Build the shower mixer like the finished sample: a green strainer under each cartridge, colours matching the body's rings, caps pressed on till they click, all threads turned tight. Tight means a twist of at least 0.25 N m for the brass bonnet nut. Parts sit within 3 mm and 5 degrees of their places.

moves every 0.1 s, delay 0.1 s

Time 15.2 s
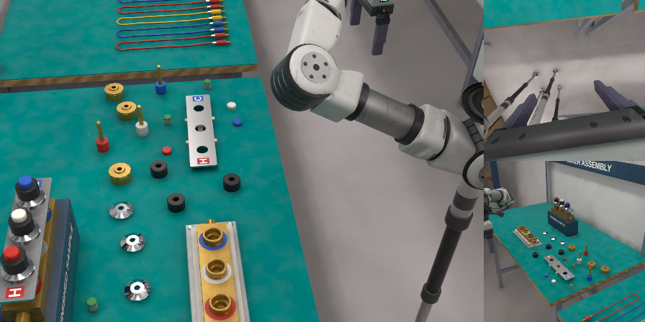C543 R564684540500600500476500597110e523655464

hold
B501498500
B505493500
B511485500
B517477500
B521471500
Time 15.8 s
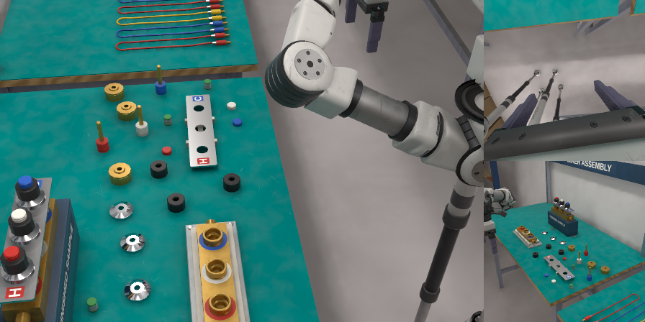C543 R560683543500600500476500597110e521655467

B524466500
B526462500
B528460500
B529460500
B528461500
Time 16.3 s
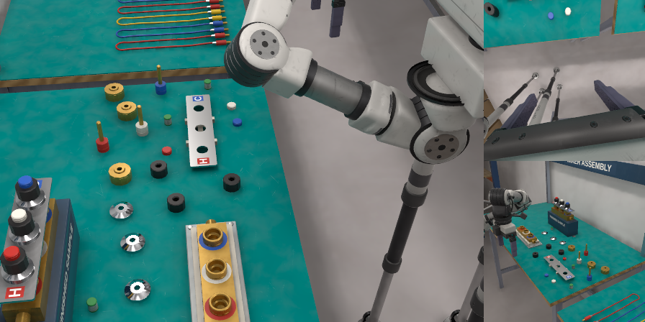C543 R542684558500600500476500597110e504655481

B526464500
B523468500
B519473500
B514479500
B509487500
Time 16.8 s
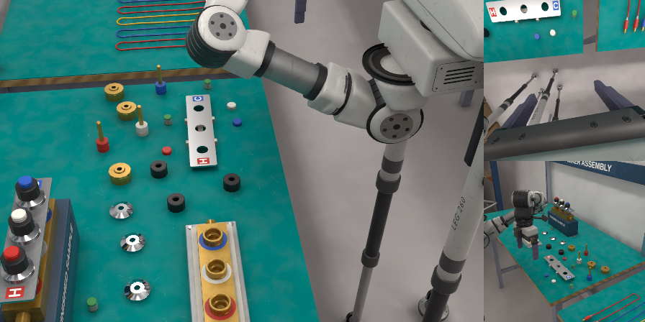C543 R526684572500600500476500597110e487655496

B504494500
hold
hold
hold
hold
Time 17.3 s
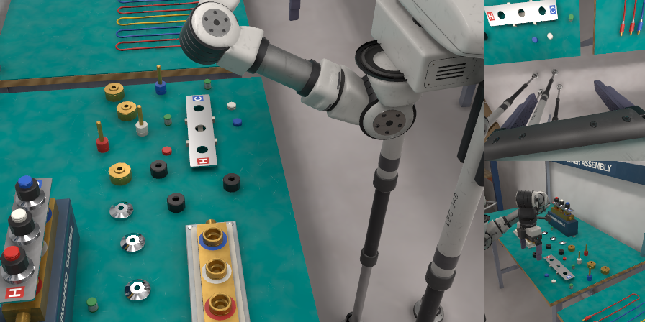C543 R524684574500600500476500597110e483655499

R495503501500499500500
R489506501500498500500
R479513502500496500500
R470520504500494500500
R464526505500492500500
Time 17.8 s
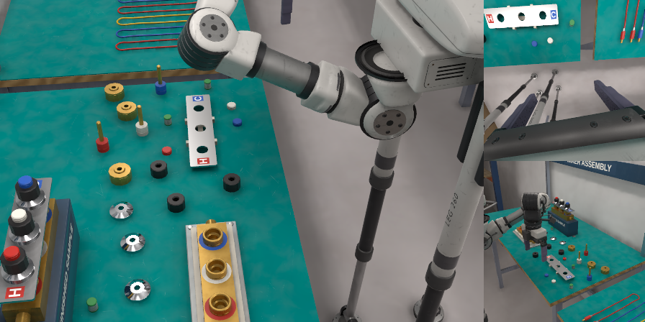C543 R517688575500600500472500596110e482658497

R461529505500491500460
R460531505500492500460e498505484
R461531505500492500460e500501486
R461530505501491500500
R462530505501492500500
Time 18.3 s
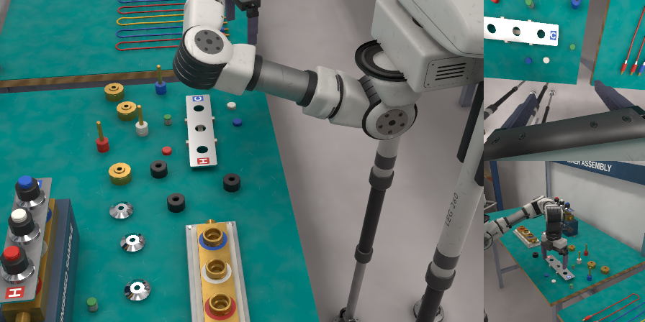C543 R497703577501600500458501591104e480663491

R466527504500493500460
R473522503500495500460
R483515502500496501466
R490510501
R496504501
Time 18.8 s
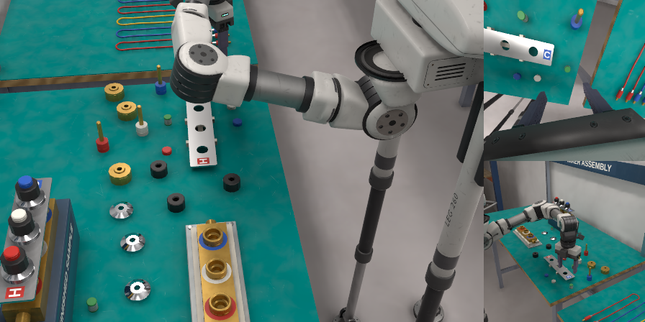C543 R483715579501600500449500586066e478670489

hold
R500500500
hold
hold
R498505500
R496511501
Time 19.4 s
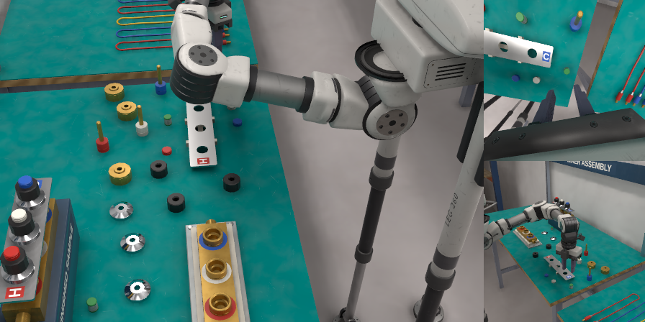C543 R482716579501600500449500586036e478670489

R494523501
R492533502
R491536502
R493532501500501500500
R495523500
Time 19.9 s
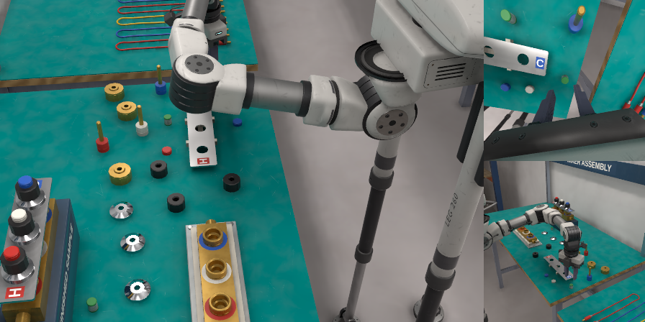C543 R479728580501600500449500586036e477677489

R497515500
hold
R500502500
hold
R500500500
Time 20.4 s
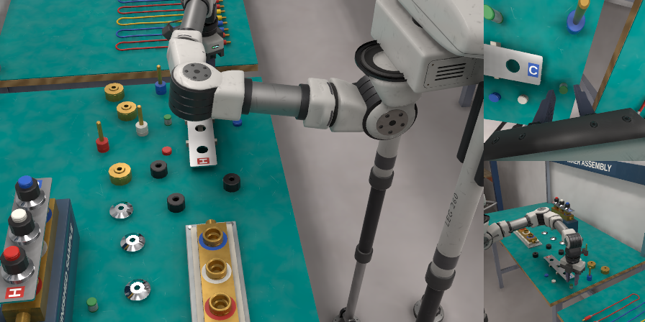C543 R477735580501600500449500586036e476680489

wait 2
R501504500
R501509500
R501511500
R500509500
R500505500
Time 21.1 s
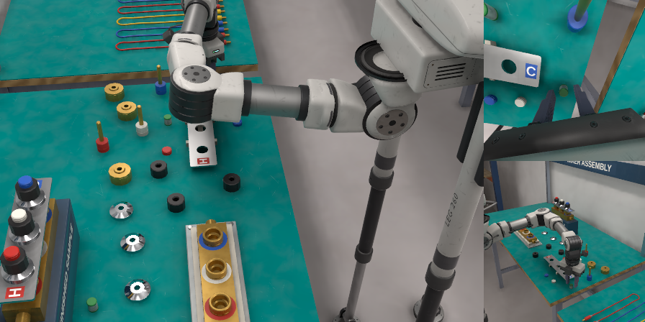C543 R478739580501600500449500586036e476681489

hold
hold
R500500500500500500479
hold
hold
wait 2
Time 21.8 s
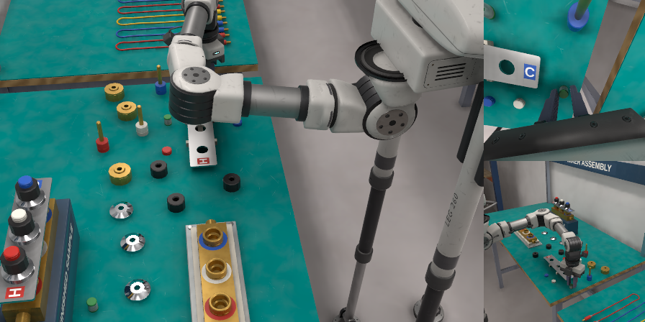C543 R478740580501600500449500586017e476682489

hold
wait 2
R500493498
R500486494
R501481481
R502479467
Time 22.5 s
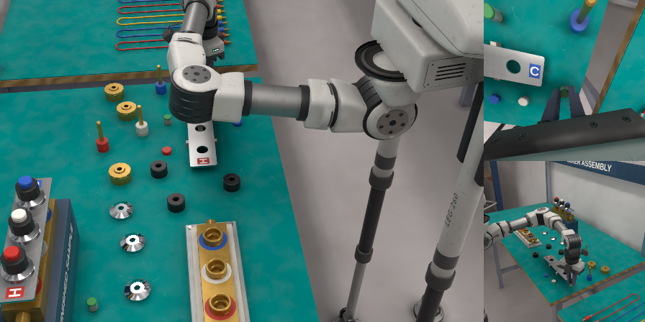C543 R478736578501600500450500586017e476681488

R501480456
R502484450
R502487447
R502489446500500499500
R502490446e521504448
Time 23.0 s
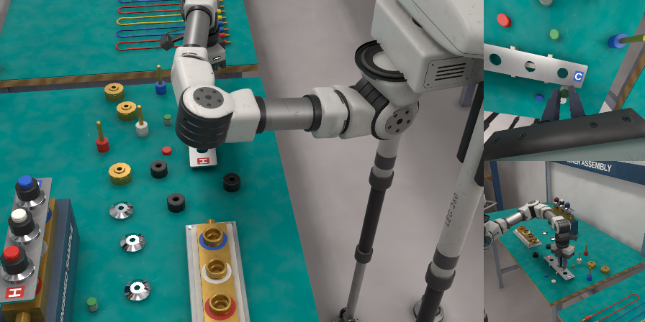C543 R479727553500600501449500586017e482676466

R502492446
R502493446
R502493445
R502494445500501500500
R502495445e543492456
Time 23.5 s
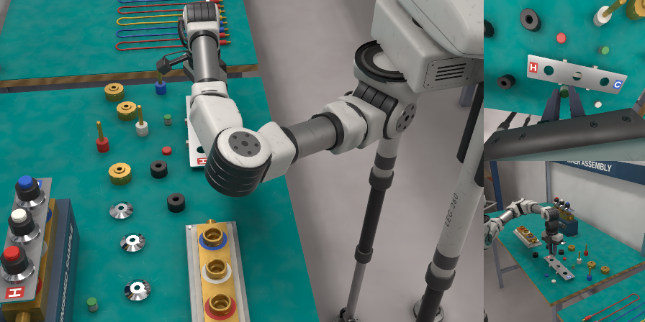C543 R480723525501600501450499586017e496678439

R502495445e547489459
R503495445
R502496445e549498467
R502497445e552492471
R502497445e551497475
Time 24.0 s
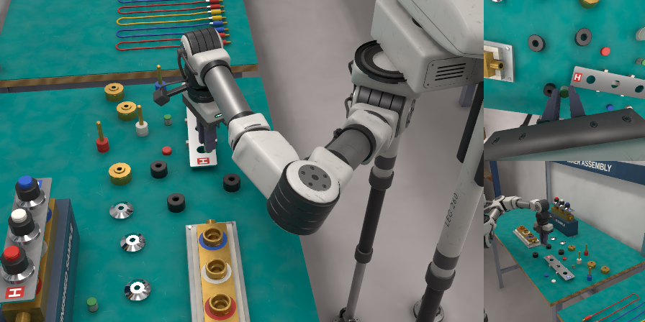C543 R481720496501600501450499587017e521677418

R503498446e550497480
R502498445e550492485
R502498445e547498487
R502500445e543505489
R502502447e541495494
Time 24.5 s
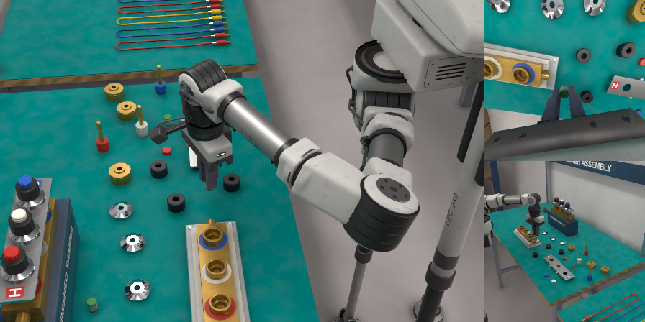C543 R483719467501600501450499587017e548675408

R502503452e535492497
R502503460
R501504472
R501505484
R501503493
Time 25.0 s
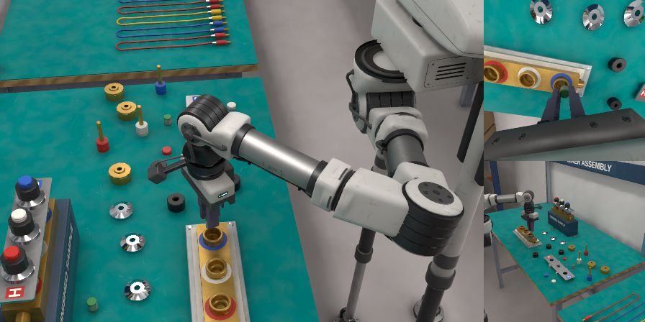C543 R484721446501600501450499587017e563675406

R500501498
hold
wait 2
R501505501500501500500
R501510501499502501500
R501514500
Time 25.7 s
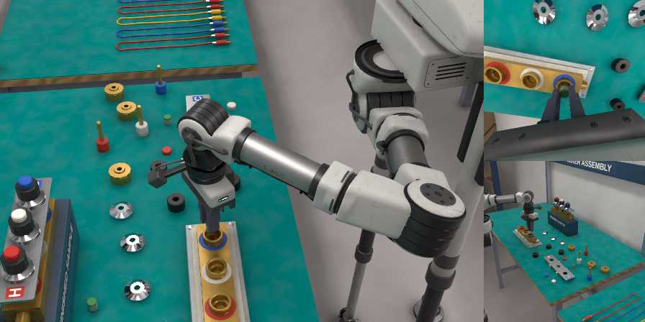C543 R484722445501600501451499587017e564676406

R500514500500500500500
R500511500
R500507500
R500504500500500500497
hold
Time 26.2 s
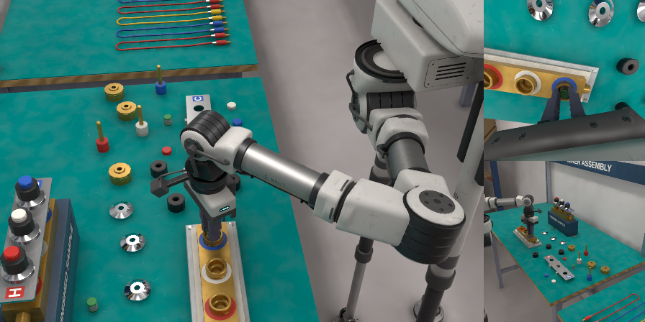C543 R484728445500600501451500587017e565679405

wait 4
R500500500
hold
hold
hold
R499500500500500500507
hold
hold
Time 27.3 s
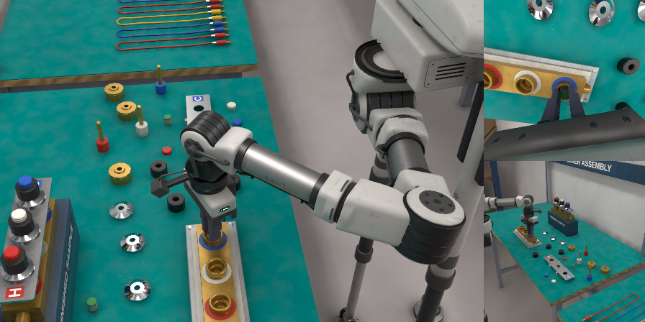C543 R484728445500600501451500587017e565679405

R500501500
hold
hold
R500499500
R499495502
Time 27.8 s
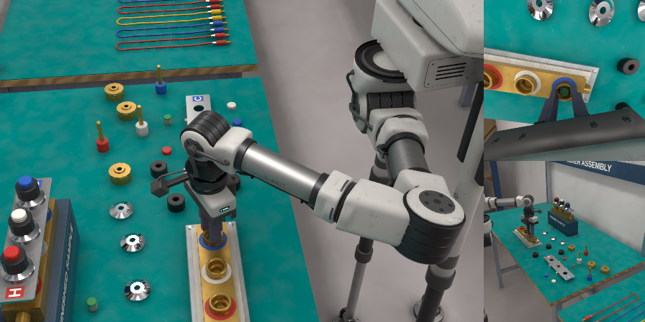C543 R484728445500600500451500587024e565679405

R497491508
R494490522500499500500
R490492536500498500512
R486496547500497500500
R484499553500497500500
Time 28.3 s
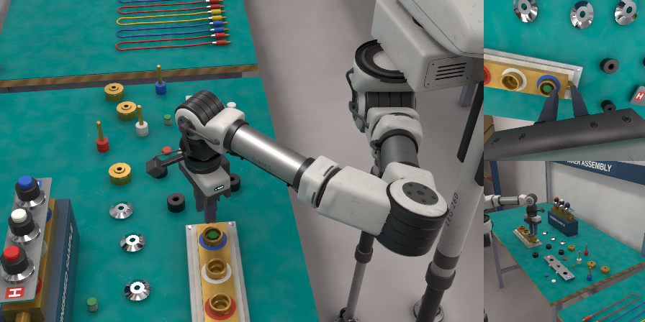C543 R481724456500600500450500586024e558676406

R484501555500497500500
R485502555500497500500
R485503555500497500500
R484504555501497501500
R484504555501497501500
